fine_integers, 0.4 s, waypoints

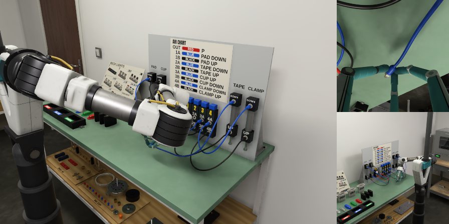R 474 -157 66, -14 47 -87, -99 -13 8, 8, tips 0 -15 199, 5 7 197, -4 6 197. Base. Camera -223 -933 668, 67 63 -38, 69 -72 1
47371,-15676,6627,-20894,18765,6186,758,0,-1521,19881,509,664,19745,-356,602,19691,0,0,0

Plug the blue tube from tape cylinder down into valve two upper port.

49947,-16935,10114,-17052,21706,5082,420,0,256,19328,-590,-936,19045,1006,-575,18994,-4,4,-1
